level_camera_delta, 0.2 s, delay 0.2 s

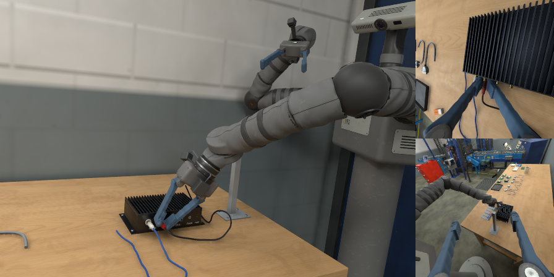R 242 -87 1119, -41 50 -76, -88 -1 47, 124. L -80 350 790, -55 83 -6, 75 52 40, 9. Camera 384, 1 16 99, 100 -9 0

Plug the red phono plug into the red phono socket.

R500500501 L496497509512501480491
